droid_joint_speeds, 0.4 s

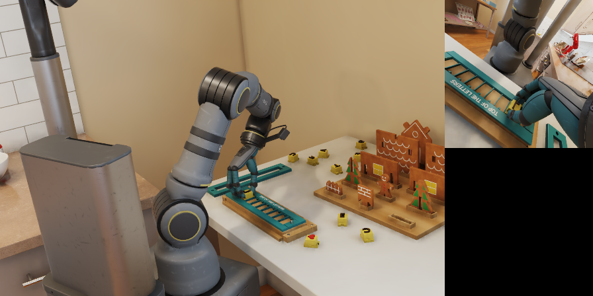R joints 39 25 52 105 -4 99 -135, 321 21 39, -14 -21 -97, -92 40 5, 18, tips 12 23 104, 17 53 105, 3 55 105. Torso joints 446. Base. Camera -669 -721 618, 73 59 -35, 59 -80 -12

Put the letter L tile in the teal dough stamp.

[0.00, -0.01, 0.00, -0.02, 0.01, 0.03, 0.00, 0.71, 0.000, -0.032, 0.006, 0.000, 0.024, 0.005, -0.001, 0.018, 0.004, 0.000, 0.000, 0.000, 0.000]
